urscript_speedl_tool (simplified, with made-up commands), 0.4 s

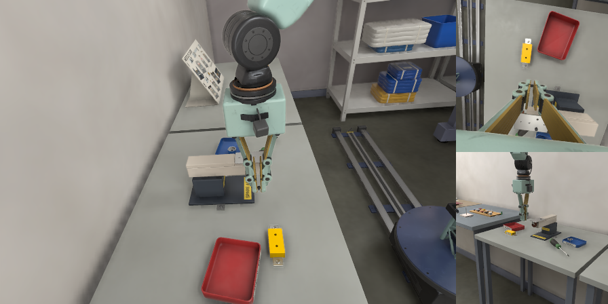R 29 440 470, 1 100 1, -100 0 6, 7. Camera 570, -7 58 81, 99 11 0

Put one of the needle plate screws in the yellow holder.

speedl(in_tool([0.206, -0.064, 0.108, 0.00, 0.00, 0.00]), a=5)
rq_move(245)
